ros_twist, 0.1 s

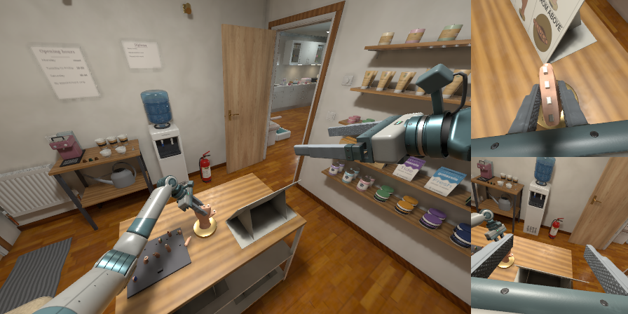R 525 -185 670, 76 50 -41, 59 -80 12, 128. L 718 209 149, 15 -54 -83, -97 -26 0, 32. Base. Camera 146 4 841, 85 5 -52, 6 -100 0

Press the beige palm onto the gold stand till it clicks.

right_twist: {linear: {x: 0.000, y: 0.000, z: 0.000}, angular: {x: 0.00, y: 0.00, z: 0.00}}
right_gripper: {position: 0.128}
left_twist: {linear: {x: 0.003, y: 0.000, z: -0.004}, angular: {x: 0.00, y: 0.00, z: 0.00}}
left_gripper: {position: 0.000}
cmd_vel: {linear: {x: 0.000, y: 0.000}, angular: {z: 0.00}}
